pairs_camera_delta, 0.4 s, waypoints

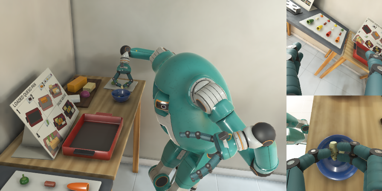R -129 -52 1725, -8 97 -24, -100 -7 5, 10, tips 0 -15 130, 12 13 131, -12 12 131. L 147 189 905, -94 30 15, -15 -78 61, 126, tips 0 75 145, 12 -74 147, -12 -74 147. Base. Camera 824, 3 -89 -45

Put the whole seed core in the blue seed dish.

R: position x=-1 y=+27 z=+13 grip=-10 thumb thumb_x=+0 thumb_y=+5 thumb_z=-3 index index_x=+0 index_y=-5 index_z=-2 middle middle_x=+0 middle_y=-4 middle_z=-2 | L: position x=+0 y=+0 z=+0 thumb thumb_x=+0 thumb_y=+0 thumb_z=+0 | base forward=+0 left=+0 turn_left=+0.0
